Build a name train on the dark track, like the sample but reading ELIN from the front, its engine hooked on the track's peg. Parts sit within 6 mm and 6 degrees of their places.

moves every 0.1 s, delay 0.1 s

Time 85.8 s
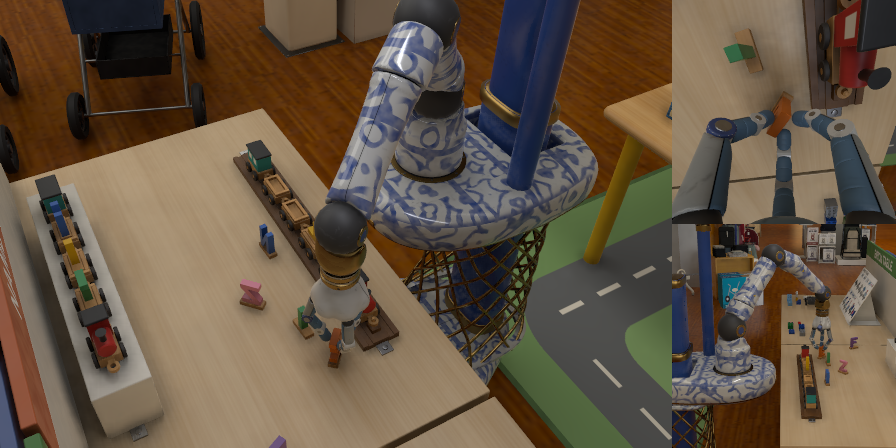C544 R502726421500600500598500479020t500479647i517510647m488507647e533617481

Rm505497500
Rt500502499i498499499m501499499
Rt500505498i494496498m504497497
Rt500507498i493496497m505496496
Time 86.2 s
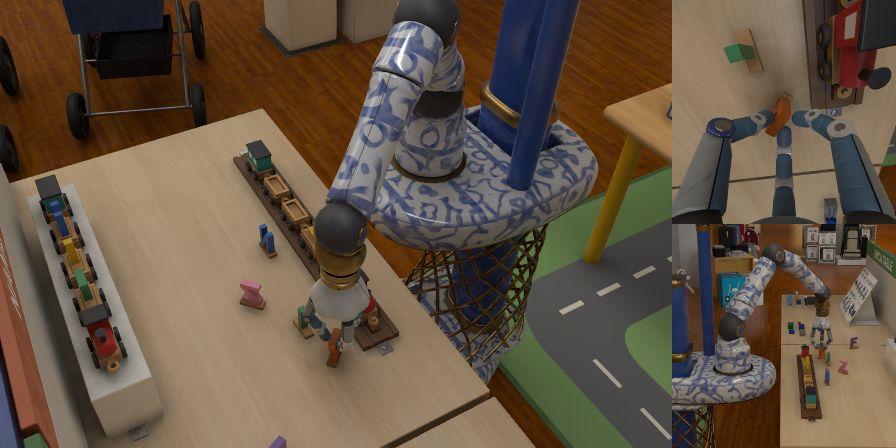C544 R502726421500600500598500479018t500478647i517510647m492505647e533617481

Rt500506498
hold
Rt500505498m504495497
Ri500498500m503494497
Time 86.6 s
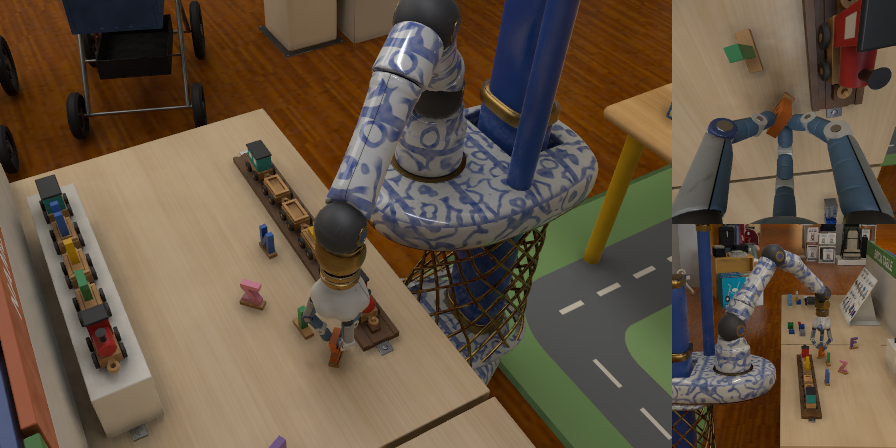C544 R502726421500600500598500479011t500481646i511507644m494505646e533617481

hold
R500498500
R500490500
R500479500m502493498
